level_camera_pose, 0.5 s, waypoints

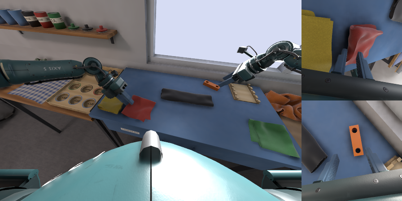R 389 335 430, -32 88 35, 67 -5 74, 60. L -105 372 313, 57 80 -17, 78 -60 -20, 22. Base. Head 0 49. Camera 1211, 0 75 66, 100 0 0
R597584357468588535567495574060 L474593328557580483578440480022 B500500500 E500500

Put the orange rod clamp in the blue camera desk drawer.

R599589362459581541569499572060 L471587328550586486583448478031
